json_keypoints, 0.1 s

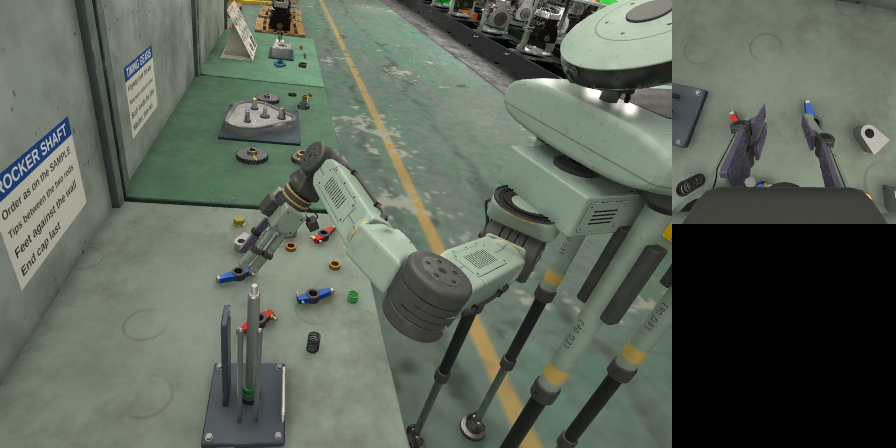R 710 -188 119, 56 0 -83, -1 -100 0, 46. Base. Camera 833 528 689, -33 -77 -55, -94 31 13
{"arm": {"points": [642.3, -188.0, 218.2, 709.9, -155.0, 119.0, 709.5, -221.3, 118.9]}, "base": [0.0, 0.0, 0.000]}

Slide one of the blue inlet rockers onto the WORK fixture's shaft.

{"arm": {"points": [649.0, -224.8, 206.4, 719.7, -196.8, 107.7, 714.7, -263.0, 107.7]}}
